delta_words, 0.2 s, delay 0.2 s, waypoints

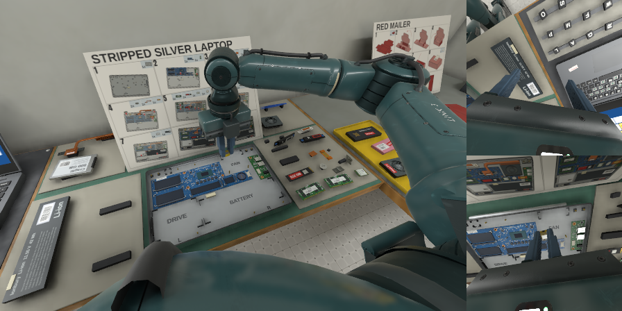R -18 341 350, 1 100 0, 90 0 44, 13. L -462 294 114, 0 100 0, -95 0 30, 92. Base. Head -20 46. Camera 404, 0 72 70, 100 0 0

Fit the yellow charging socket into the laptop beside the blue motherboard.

R left 118 near 20 cw 4 tipleft 1 close 12 L down 2 tipaway 0 B500500500
